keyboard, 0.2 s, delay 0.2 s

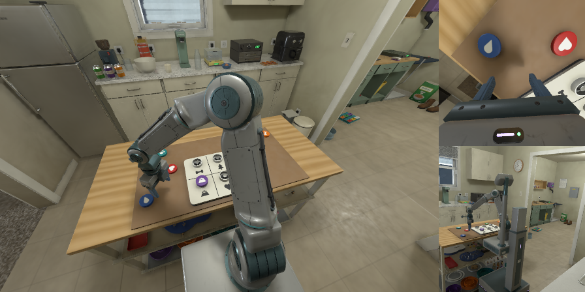R -248 562 337, 1 100 0, 31 0 95, 74. Base. Camera 651, 0 69 73, 100 0 0

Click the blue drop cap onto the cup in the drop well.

> a20 f8 s7 e4
